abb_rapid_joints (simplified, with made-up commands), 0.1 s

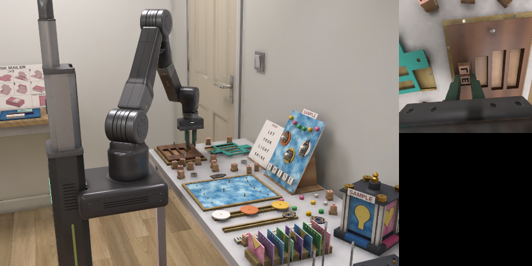R joints -50 45 96 0 39 -39, 401 310 43, 0 -1 -100, -100 1 0, 19. Torso joints 463. Base. Camera -217 -1478 653, 33 90 -28, 94 -35 -1
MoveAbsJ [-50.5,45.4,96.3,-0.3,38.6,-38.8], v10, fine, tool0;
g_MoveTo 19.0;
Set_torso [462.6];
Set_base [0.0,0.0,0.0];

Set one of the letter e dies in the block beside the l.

MoveAbsJ [-50.4,45.7,96.5,-0.3,37.9,-38.8], v30, fine, tool0;
g_MoveTo 0.0;
Set_base [0.1,0.0,0.0];
